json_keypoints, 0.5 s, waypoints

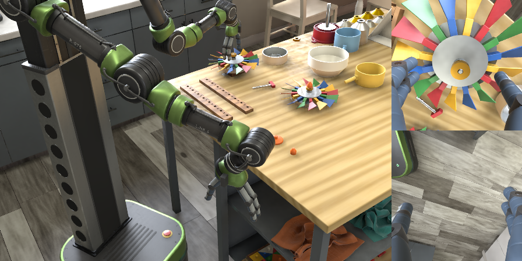R 659 -172 931, 0 0 -100, 100 0 0, 126, tips 0 -75 146, 12 74 147, -12 74 147. L 171 755 908, 0 -1 -100, -4 100 -1, 111, tips 0 65 146, 12 -63 147, -12 -63 147. Base. Camera 1101 -972 1810, -46 68 -56, 85 53 -6
{"right": {"points": [659.4, -171.4, 1051.1, 586.0, -171.6, 931.4, 732.1, -171.6, 930.9], "thumb": [0.0, -74.8, 145.6], "index": [11.5, 73.6, 146.7], "middle": [-11.5, 73.6, 146.7]}, "left": {"points": [170.7, 756.3, 1028.2, 168.0, 820.0, 907.3, 173.1, 689.2, 909.1], "thumb": [0.0, 65.1, 146.0], "index": [11.5, -63.1, 146.8], "middle": [-11.5, -62.7, 147.0]}, "base": [0.0, 0.0, 0.000]}

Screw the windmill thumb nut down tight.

{"right": {"points": [659.5, -171.4, 1051.1, 586.0, -171.5, 931.4, 732.1, -171.5, 930.9]}, "left": {"points": [171.9, 736.5, 1024.3, 166.7, 787.1, 901.2, 178.6, 672.2, 907.8], "thumb": [0.0, 57.0, 146.2], "index": [11.5, -56.1, 146.0], "middle": [-11.5, -55.8, 146.1]}}
